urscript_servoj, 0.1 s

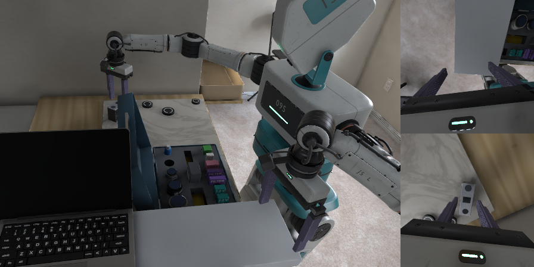R joints 91 57 -90 44 -90 92 -52, 521 -578 960, 0 0 -100, 63 -78 -1, 58. L joints 128 68 -96 114 116 -111 50, 350 320 1147, 0 0 -100, 0 -100 0, 128. Torso joints 383. Base. Camera 770 664 1749, -38 -70 -61, -91 40 10
servoj([1.5949, 0.9984, -1.5709, 0.7660, -1.5725, 1.5981, -0.9096]) # right
rq_move(139) # right
servoj([2.2409, 1.1825, -1.6729, 1.9822, 2.0276, -1.9356, 0.8722]) # left
rq_move(0) # left
set_torso([0.383])
set_base([0.000, 0.000, 0.0000])

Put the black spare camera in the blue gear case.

servoj([1.5824, 1.0158, -1.5708, 0.8017, -1.5738, 1.5784, -0.9000]) # right
servoj([2.2411, 1.1820, -1.6726, 1.9825, 2.0282, -1.9358, 0.8731]) # left
set_base([0.000, 0.000, 0.0002])
